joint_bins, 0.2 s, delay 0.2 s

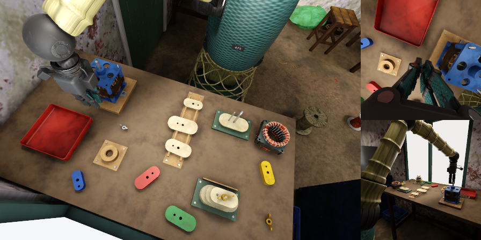R joints 149 0 -22 91 12 -60 59, 766 -416 141, 0 0 -100, -100 -10 0, 9. Torso joints 407. Camera 979 -91 642, -44 -7 -89, -32 94 9

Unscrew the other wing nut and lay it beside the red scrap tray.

119 129 130 131 131 138 130 0 128
